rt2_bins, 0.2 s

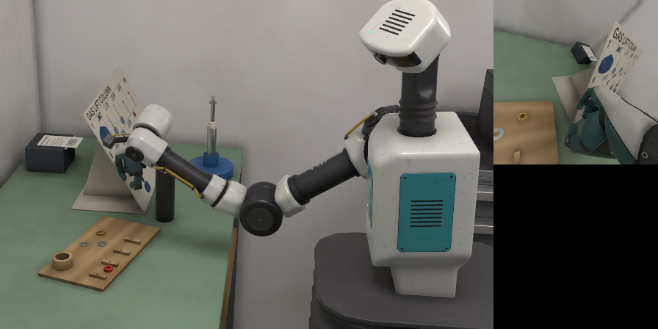R 622 -367 910, -1 -2 -100, 61 -79 1, 19, tips 17 24 106, 17 71 108, 6 44 74, -10 40 66, -21 39 60. Base. Camera 282 1217 1692, 3 -91 -41, -100 -6 5

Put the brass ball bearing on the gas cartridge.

0 146 152 106 130 128 131 207 128 128 128 128 128 128 128 128 128 128 128 128 128 128 128 128 128 128
